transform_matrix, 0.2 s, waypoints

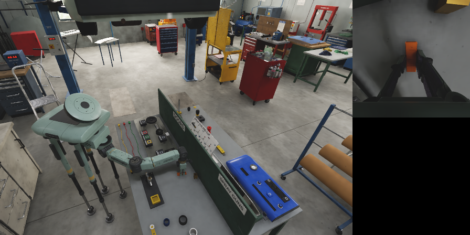R 877 73 26, 0 -1 -100, 45 -89 1, 25. Base. Camera 1095 -870 1317, -22 78 -59, 96 28 0
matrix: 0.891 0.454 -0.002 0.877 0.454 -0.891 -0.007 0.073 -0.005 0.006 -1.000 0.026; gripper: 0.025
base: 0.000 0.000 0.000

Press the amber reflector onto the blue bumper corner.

matrix: 0.891 0.454 0.012 0.870 0.454 -0.891 -0.004 0.076 0.009 0.008 -1.000 0.043; gripper: 0.017
